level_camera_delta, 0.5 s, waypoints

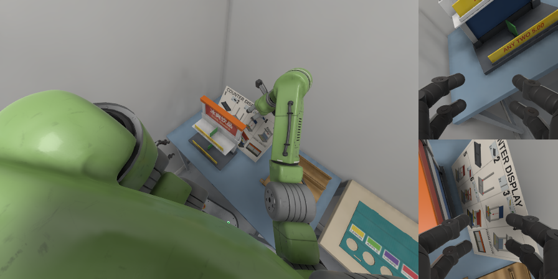R 217 482 420, -2 90 44, 84 -22 49, 43, tips 19 -29 146, 18 29 146, -18 30 146, -18 -29 146. L -232 716 338, 62 52 59, 35 49 -80, 57, tips 19 36 146, 18 -36 146, -18 -36 147, -18 36 146. Base. Camera 843, 0 87 49, 100 0 0

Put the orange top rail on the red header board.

R615520492524526498499t500500500i500500500m500500500r500500500 L500500500500500500501t500500500i500500500m500500500r500500500 B500500500
